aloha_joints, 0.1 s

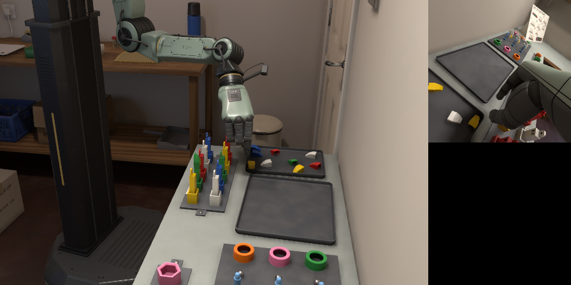R joints 15 5 89 -29 -68 61, 573 -211 87, 12 2 -99, 36 -93 2, 14, tips 19 33 149, 20 79 151, 8 53 89, -13 48 80. Torso joints 784. Base. Camera 864 -1290 617, -30 85 -42, 94 34 1
[0.258, 0.095, 1.562, -0.507, -1.194, 1.062, 0.12, 0.019, 0.033, 0.149, 0.020, 0.079, 0.151, 0.008, 0.053, 0.089, -0.013, 0.048, 0.080, 0.784, 0.000, 0.000, 0.000]

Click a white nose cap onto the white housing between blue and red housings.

[0.262, 0.023, 1.537, -0.384, -0.921, 1.132, 0.12, 0.019, 0.033, 0.149, 0.020, 0.079, 0.150, 0.008, 0.053, 0.090, -0.013, 0.048, 0.080, 0.784, 0.000, 0.000, 0.000]
